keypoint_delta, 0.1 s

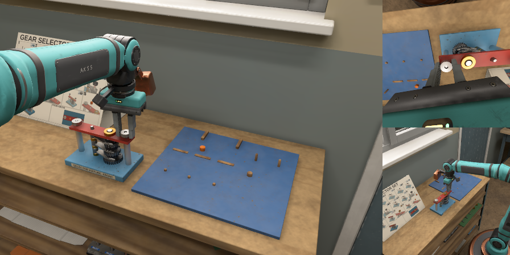R -167 489 765, -1 100 0, -97 -1 25, 27. Base. Camera 619, 1 52 85, 100 -3 0

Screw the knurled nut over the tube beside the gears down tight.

R499500500483500485522500518 B500500500
